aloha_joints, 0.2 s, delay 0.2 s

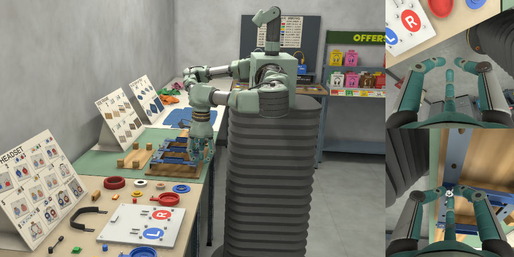R joints 80 20 -108 121 -137 92 -78, 348 -49 67, 0 0 -100, 91 -42 0, 13, tips 0 -16 147, 13 6 147, -10 8 146. L joints 105 87 -110 131 -125 103 -78, 314 410 187, 0 0 -100, 0 -100 0, 21, tips 0 19 146, 16 -9 147, -16 -9 147. Torso joints 434. Base. Camera 276 1729 702, 5 -96 -29, -100 -6 1
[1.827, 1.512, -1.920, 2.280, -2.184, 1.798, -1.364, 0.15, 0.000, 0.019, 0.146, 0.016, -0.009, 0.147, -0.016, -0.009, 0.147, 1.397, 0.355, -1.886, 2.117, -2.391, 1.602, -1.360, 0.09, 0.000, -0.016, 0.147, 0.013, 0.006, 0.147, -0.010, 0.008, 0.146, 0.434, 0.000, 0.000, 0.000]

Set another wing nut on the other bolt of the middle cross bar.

[1.830, 1.512, -1.918, 2.280, -2.183, 1.804, -1.367, 0.15, 0.000, 0.019, 0.147, 0.016, -0.009, 0.147, -0.016, -0.009, 0.147, 1.234, 0.389, -1.693, 2.130, -2.563, 1.855, -0.495, 0.00, 0.000, -0.012, 0.145, 0.009, 0.005, 0.144, -0.009, 0.003, 0.144, 0.433, 0.000, 0.000, 0.000]
